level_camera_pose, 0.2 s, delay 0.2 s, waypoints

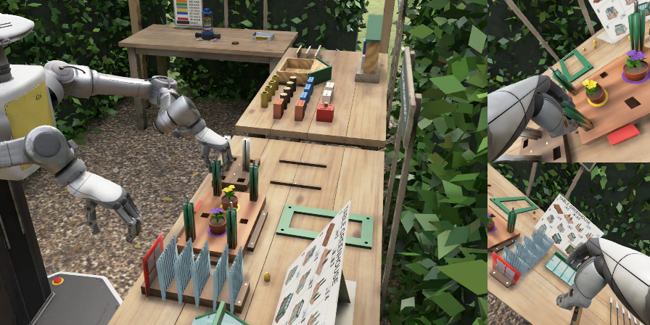R -289 625 838, 0 100 0, 99 0 -15, 68, tips 12 9 134, 25 93 136, 6 93 136, -11 93 132. L -99 794 1392, 1 100 0, -98 1 20, 22, tips 15 -31 134, 26 -69 136, 7 -70 135, -11 -64 131. Base. Camera 926, 0 48 88, 100 1 0
R428656460500600500599500485068t500500500i500500500m500500500r500500500 L475698598501600500402501520022t500500500i500500500m500500500r500500500 B500500500

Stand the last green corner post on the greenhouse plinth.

Ri501500500m501501500r500499500 L475694598502600500402502521037t499508500i499490500m500491500r500487500
